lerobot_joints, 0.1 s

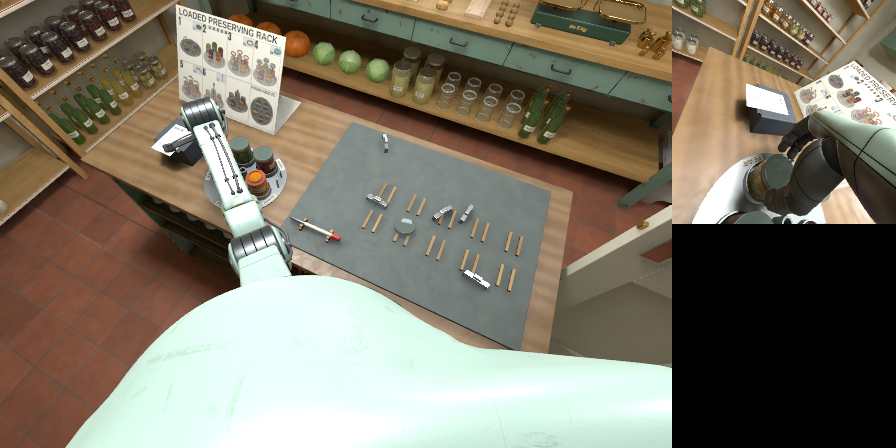R joints -10 39 68 1 -71 -2, 807 145 91, -1 -1 -100, 98 19 -2, 62, tips 19 15 149, 31 96 151, 8 95 150, -13 48 76. Torso joints 653. Head -17 60. Camera 94 -19 796, 48 -14 -87, -29 -96 0
{"j1.pos": -9.7, "j2.pos": 39.0, "j3.pos": 68.5, "j4.pos": 0.5, "j5.pos": -71.4, "j6.pos": -1.5, "grip.pos": 54, "thumb_x.pos": 19.4, "thumb_y.pos": 14.6, "thumb_z.pos": 148.8, "index_x.pos": 31.0, "index_y.pos": 95.7, "index_z.pos": 150.5, "middle_x.pos": 8.1, "middle_y.pos": 95.3, "middle_z.pos": 150.1, "ring_x.pos": -13.3, "ring_y.pos": 47.8, "ring_z.pos": 75.7, "t1.pos": 653.0, "pan.pos": -16.6, "tilt.pos": 60.2}

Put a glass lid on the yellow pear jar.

{"j1.pos": -9.7, "j2.pos": 39.0, "j3.pos": 68.5, "j4.pos": 0.5, "j5.pos": -71.4, "j6.pos": -1.5, "grip.pos": 52, "thumb_x.pos": 19.3, "thumb_y.pos": 16.4, "thumb_z.pos": 148.8, "index_x.pos": 30.9, "index_y.pos": 96.0, "index_z.pos": 150.5, "middle_x.pos": 8.1, "middle_y.pos": 95.4, "middle_z.pos": 150.0, "ring_x.pos": -13.3, "ring_y.pos": 48.4, "ring_z.pos": 79.0, "t1.pos": 653.0, "pan.pos": -16.5, "tilt.pos": 60.2}
